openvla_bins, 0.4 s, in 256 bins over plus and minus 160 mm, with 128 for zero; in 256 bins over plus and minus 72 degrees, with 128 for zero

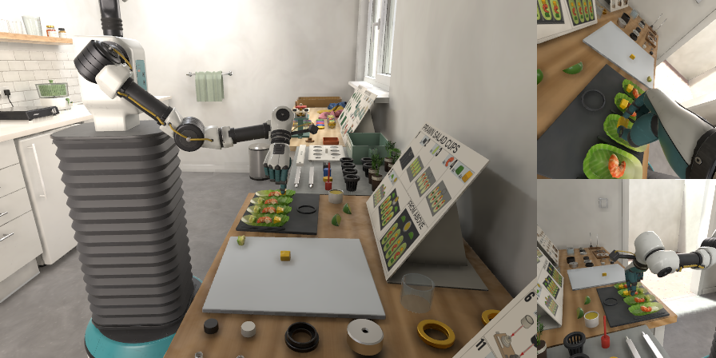R 46 29 1069, 3 95 32, -18 32 -93, 6, tips 16 33 124, 16 63 125, 7 45 63, -10 42 56, -22 41 51. Base. Camera 434, -2 -95 -32

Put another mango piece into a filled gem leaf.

128 135 131 128 128 128 0 128 128 128 128 128 128 128 128 128 128 128 128 128 128 128 128 128 128
